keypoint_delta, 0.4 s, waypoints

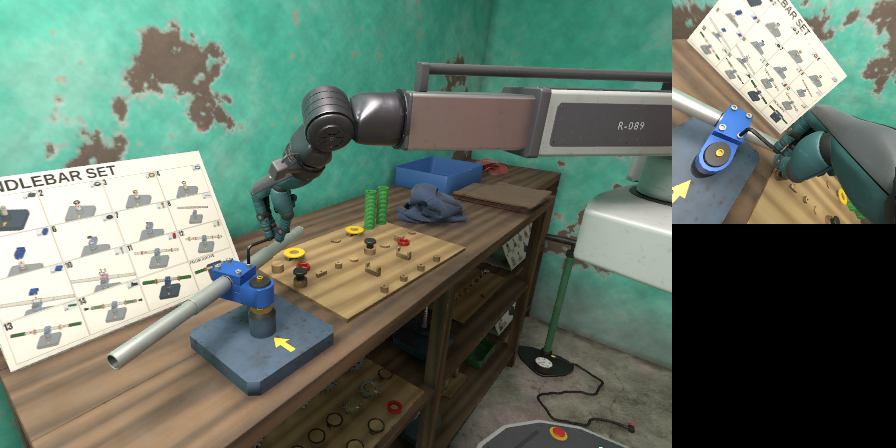R -98 259 625, 5 100 6, -79 0 62, 0, tips 14 41 122, 23 57 122, 5 56 123, -8 28 64, -17 31 56. Base. Camera 433, 1 36 93, 100 -2 0

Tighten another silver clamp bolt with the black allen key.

R507501490498499497511499497t502513495i500498500m500489495r500500500l500500501
